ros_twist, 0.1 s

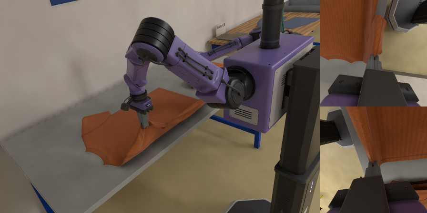R 467 -166 865, -12 0 -99, 99 3 -12, 3. L 406 333 975, 0 1 -100, -100 -3 0, 3. Base. Camera -321 838 1557, 67 -55 -50, -69 -71 -13

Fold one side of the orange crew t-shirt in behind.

right_twist: {linear: {x: 0.033, y: -0.001, z: 0.003}, angular: {x: 0.00, y: 0.07, z: 0.00}}
right_gripper: {position: 0.001}
left_twist: {linear: {x: 0.118, y: 0.003, z: 0.017}, angular: {x: 0.00, y: 0.00, z: 0.00}}
left_gripper: {position: 0.000}
cmd_vel: {linear: {x: 0.000, y: 0.000}, angular: {z: 0.00}}
